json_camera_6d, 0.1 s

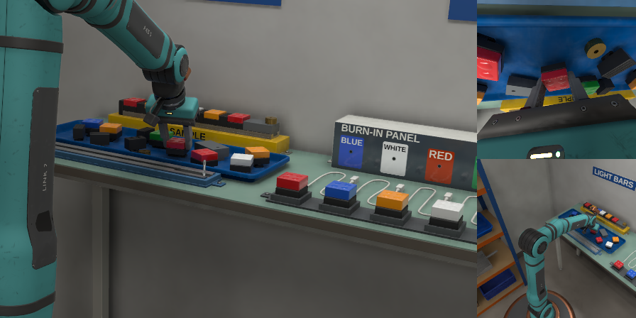R -141 -39 1699, 6 74 67, -97 -10 20, 43. Camera 453, 5 -96 -26
{"arm": {"position": [-0.141, -0.039, 1.699], "rotation": [-0.218, 0.668, -0.712, -0.974, -0.101, 0.204], "gripper": 0.043}}

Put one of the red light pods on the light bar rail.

{"arm": {"position": [-0.140, -0.067, 1.692], "rotation": [-0.217, 0.670, -0.710, -0.974, -0.101, 0.203], "gripper": 0.033}}
